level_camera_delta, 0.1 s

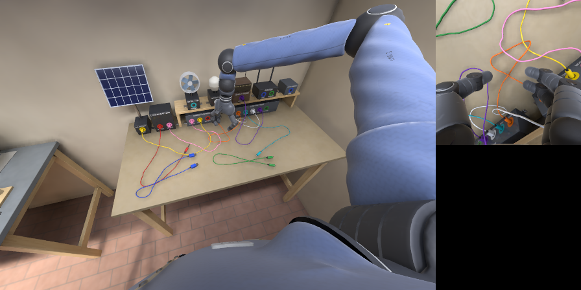R 30 581 652, -4 100 3, -81 -6 58, 62, tips 0 -43 170, 15 41 171, -15 41 171. Base. Head -15 49. Camera 1546, 0 76 65, 100 0 0

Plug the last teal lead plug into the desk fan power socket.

R504500498500497500498t500502497i500496495m500496495 B500500500
